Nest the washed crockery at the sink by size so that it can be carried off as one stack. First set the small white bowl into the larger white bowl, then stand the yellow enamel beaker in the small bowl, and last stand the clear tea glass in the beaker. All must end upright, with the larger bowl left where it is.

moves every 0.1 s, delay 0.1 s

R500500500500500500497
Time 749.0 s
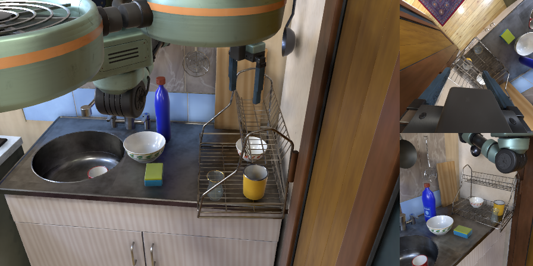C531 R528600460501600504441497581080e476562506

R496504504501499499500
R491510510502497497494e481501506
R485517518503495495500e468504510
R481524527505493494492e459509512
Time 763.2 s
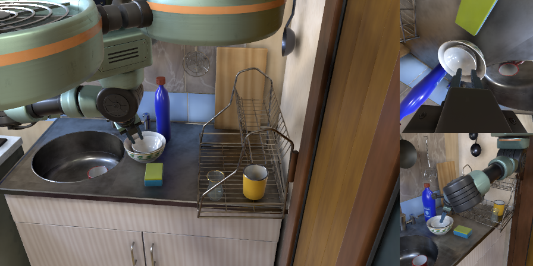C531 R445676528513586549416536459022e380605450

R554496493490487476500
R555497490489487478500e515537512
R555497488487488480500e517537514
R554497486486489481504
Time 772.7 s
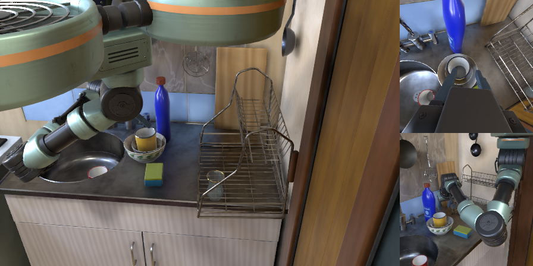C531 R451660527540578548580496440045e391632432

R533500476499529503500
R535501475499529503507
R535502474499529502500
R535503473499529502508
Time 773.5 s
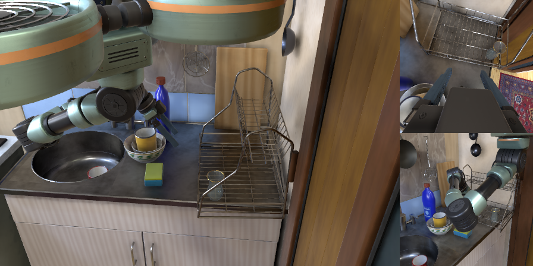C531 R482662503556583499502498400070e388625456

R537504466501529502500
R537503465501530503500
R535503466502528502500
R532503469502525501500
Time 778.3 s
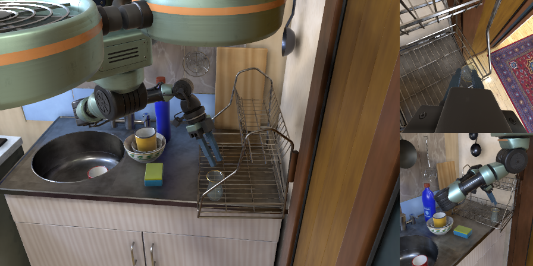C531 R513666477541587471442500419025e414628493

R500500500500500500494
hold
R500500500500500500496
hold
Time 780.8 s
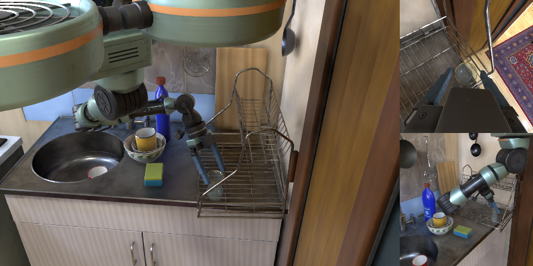C531 R512678474538587467435500424069e414632490

R500500500500500500494
hold
R500500500500500500494
hold
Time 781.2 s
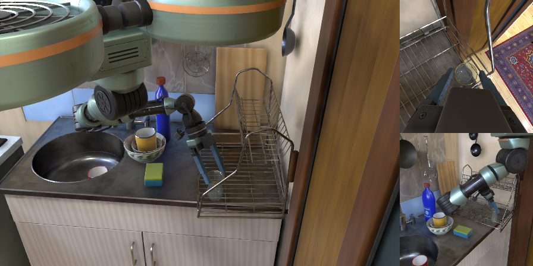C531 R512678474538587467435500424060e414632490

R500500500500500500494
hold
R500500500500500500494
hold
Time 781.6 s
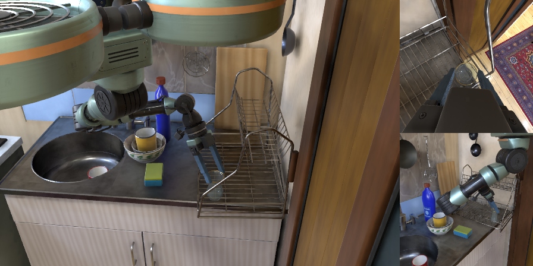C531 R512678474538587467435500424055e414632490

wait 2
R500490500
R500480502500499500500
R499470508500495500500
R497464515500490500500
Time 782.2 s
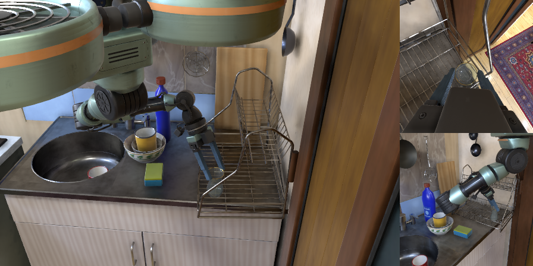C531 R512672475538587468436500423055e414629492

R490465526500483500500
R483469536500478500500
R477475539499476499500
R474481539499475500500
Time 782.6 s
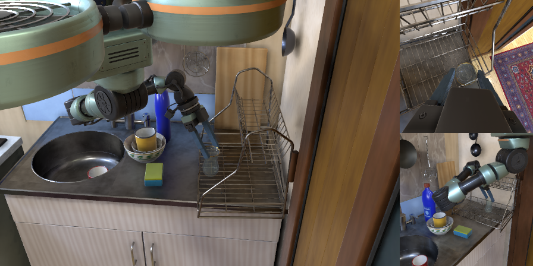C531 R508659486544587478455500411055e408625490

R473486538500475500500
R472488536500475500500
R471490534500475500500e481493479
R471491532500475501500
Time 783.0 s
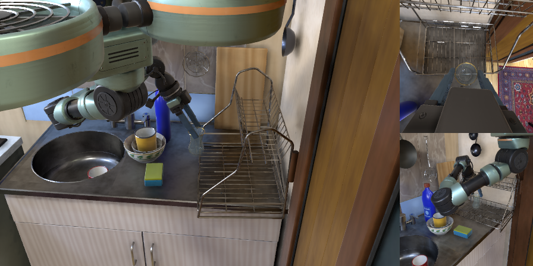C531 R496651503550586496492499400055e398623480

R471492530500475500500
R471493529501475500500
R471494527500475500500
R472494525500475500500
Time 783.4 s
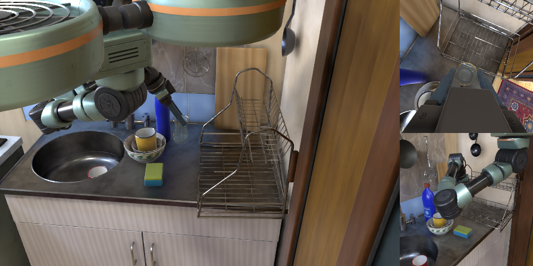C531 R483648516548586515531500405055e392622472

R472495523500474501500
R472496521500475501500
R472498519500475500500e494497490
R472500518500475500500e495497491
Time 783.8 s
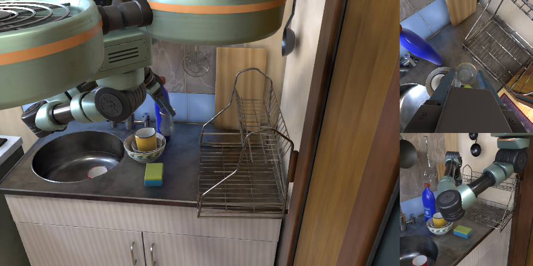C531 R469646528537587534568499427055e389621466

R472502516500475500500
R472504515500475500500
R474507514501476500500
R476510511500478501500
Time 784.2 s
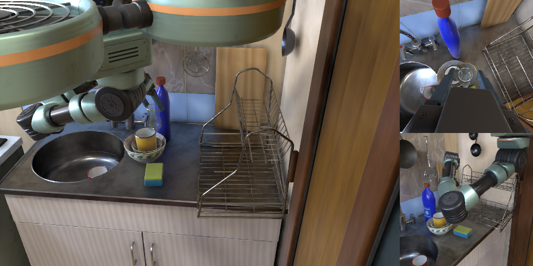C531 R457647535522586545591499458055e388622463

R482509508500483500500
R488506505500489500500
R494504502500494500500
R498502501
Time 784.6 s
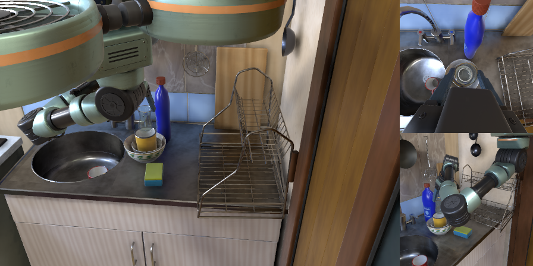C531 R450650538511586549598499479055e389624462

hold
hold
R499505501501500498500
R499512501503500496500e500509483
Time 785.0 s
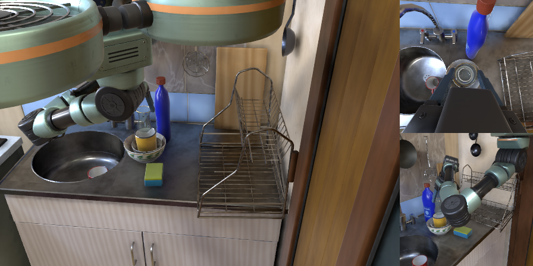C531 R449651539511586549598499481055e389625461

R499521501
R500528500501500499500
R500531500
R500530500
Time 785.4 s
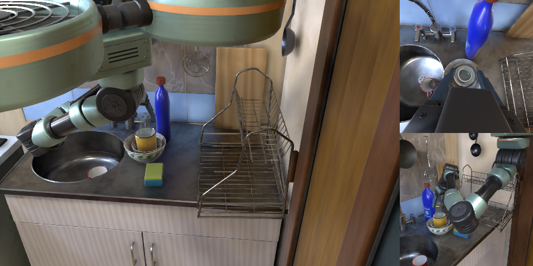C531 R449660539513585552598496481055e390629455

R500524499
R499518499
R500513500
R500510500
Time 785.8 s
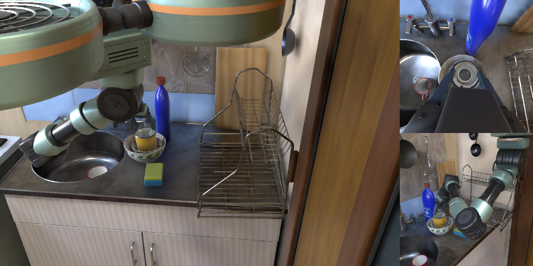C531 R449672539513585552598496481055e393634450

R500505500
R500502500
hold
hold
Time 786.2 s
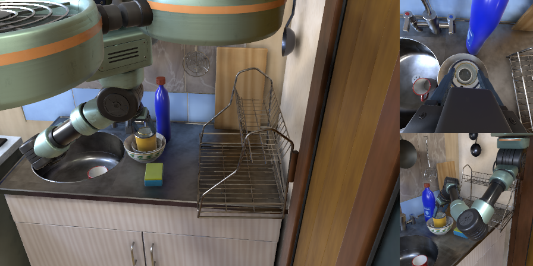C531 R449673539513584552598496481055e393635449

R500500500499500499510
R500498499
R500491497500500500500
R499482494500500500506
R497472490
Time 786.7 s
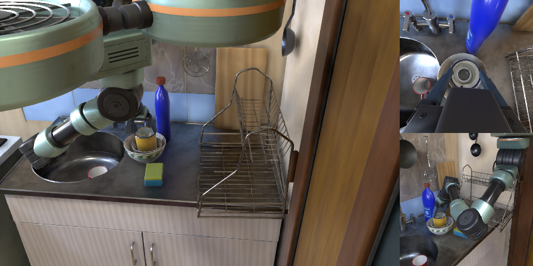C531 R449672538514585551598496481065e392634450

R497465488500500500506
R497463487
R497465488500500500503e491484504
R498474491e493486504
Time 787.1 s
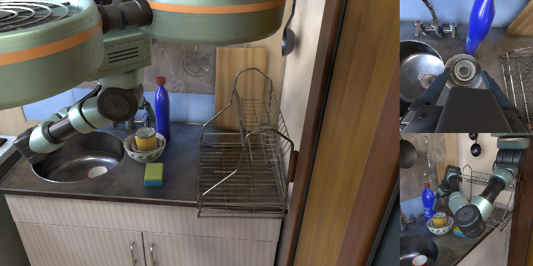C531 R447655533514585552598496481080e388627450

R498483495
R499491498
R500496499
hold
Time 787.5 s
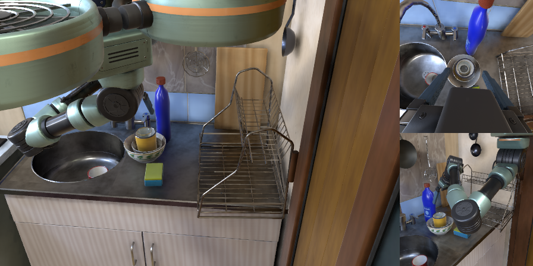C531 R447649531514585552598496481080e387625451

hold
hold
hold
hold
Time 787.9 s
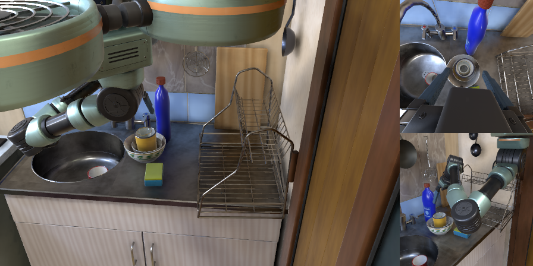C531 R447648530514585552598496481080e387625451

hold
hold
hold
hold
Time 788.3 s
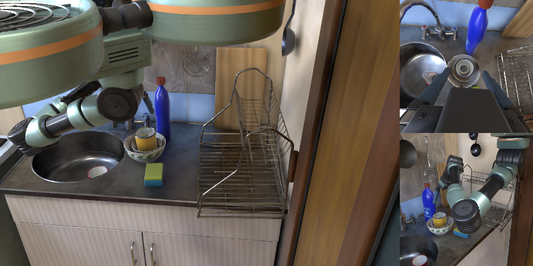C531 R447648531514585552598496481080e387625451

done
